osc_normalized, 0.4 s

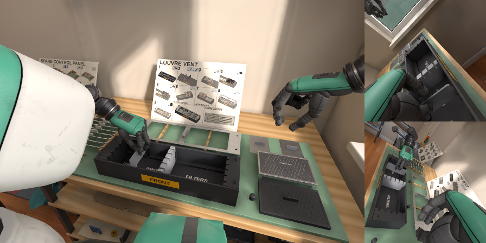R 427 -400 264, 11 16 -98, 53 82 19, 14, tips 15 33 124, 24 61 125, 6 61 125, -10 41 66, -21 39 60. L 485 -5 94, 5 -14 -99, 16 98 -13, 0, tips 15 -40 124, 24 -53 126, 6 -54 125, -11 -43 56, -22 -42 51. Base. Camera 24 -216 499, 84 12 -52, 14 -99 -1

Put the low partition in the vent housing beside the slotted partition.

[0.000, 0.000, 0.000, 0.000, 0.000, 0.000, 0.71, 0.000, 0.000, 0.000, 0.000, 0.000, 0.000, 0.000, 0.000, 0.000, 0.000, 0.000, 0.000, 0.000, 0.000, 0.000, 0.000, 0.001, -0.077, 0.000, 0.000, 0.000, 1.00, 0.000, 0.000, 0.000, 0.000, 0.000, 0.000, 0.000, 0.000, 0.000, 0.000, 0.000, 0.000, 0.000, 0.000, 0.000, 0.000, 0.000, 0.000]
